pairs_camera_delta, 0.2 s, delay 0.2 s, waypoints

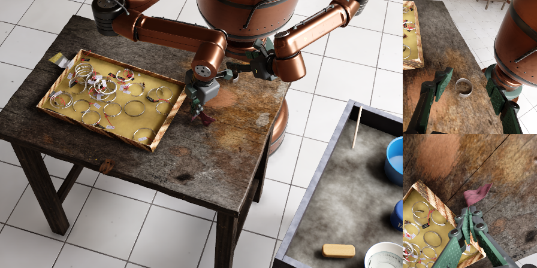R -20 -77 1749, -14 47 87, 61 74 -30, 1. L 131 -245 1835, -49 -19 85, 80 -48 36, 72. Camera 1459, 0 -59 -80

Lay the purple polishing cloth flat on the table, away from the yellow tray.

R: position x=-4 y=+87 z=-8 rotation rx=+3.9 ry=-2.8 rz=+2.0 grip=-1 | L: position x=+0 y=+1 z=+0 rotation rx=-0.4 ry=+0.0 rz=-0.1
